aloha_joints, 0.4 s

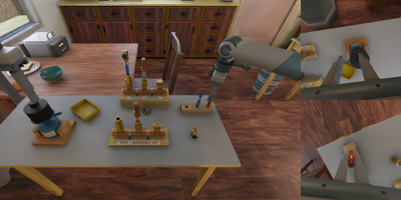R joints 89 43 -91 86 89 -88 -16, 677 -300 94, 0 0 -100, -86 51 0, 16. L joints 109 69 -90 114 -76 103 -133, 497 409 258, 0 0 -100, 0 100 0, 45. Torso joints 618. Base. Head 0 43. Camera 138 1 588, 73 0 -69, 0 -100 0
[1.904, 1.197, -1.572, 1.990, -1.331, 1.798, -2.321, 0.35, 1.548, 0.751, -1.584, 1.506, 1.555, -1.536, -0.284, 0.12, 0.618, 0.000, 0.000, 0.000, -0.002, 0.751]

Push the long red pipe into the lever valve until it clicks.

[1.904, 1.197, -1.572, 1.990, -1.331, 1.798, -2.321, 0.35, 1.567, 0.752, -1.576, 1.507, 1.567, -1.558, -0.284, 0.00, 0.618, 0.000, 0.000, 0.000, -0.002, 0.751]
